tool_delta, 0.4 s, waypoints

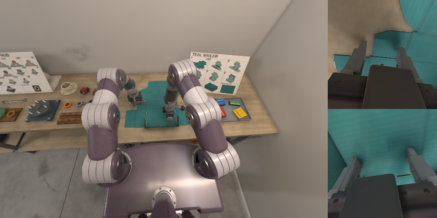R 38 805 409, 0 100 0, -6 0 100, 93. L -196 792 505, 8 100 -1, 99 -8 6, 60. Base. Camera 1670, 0 86 50, 100 0 0

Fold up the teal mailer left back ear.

R500500508499500500501 L500502504500501500500 B500500500
